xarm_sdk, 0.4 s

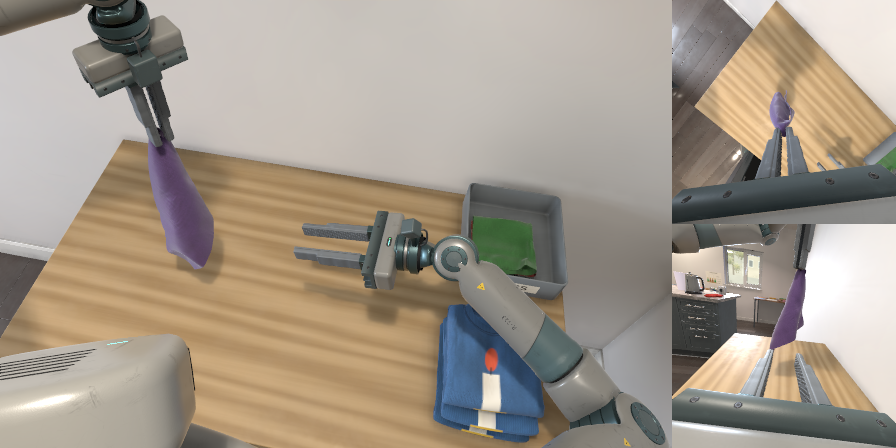R 517 10 223, -1 98 -21, 100 1 0, 40. L 530 243 408, 0 0 -100, 82 -58 0, 9. Base. Camera 55 -149 961, 57 13 -81, 26 -97 2
right.set_servo_cartesian([517.4, 10.0, 222.8, -179.6, -77.7, 90.1])
right.set_gripper_position(265)
left.set_servo_cartesian([529.5, 242.6, 407.9, -179.8, -0.1, 54.9])
left.set_gripper_position(61)
base.move(0.0, 0.0, 0.0)

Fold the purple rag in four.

right.set_servo_cartesian([517.9, 10.4, 222.8, -180.0, -77.7, 90.5])
left.set_servo_cartesian([529.6, 243.1, 407.7, -179.7, 0.0, 54.9])
left.set_gripper_position(30)
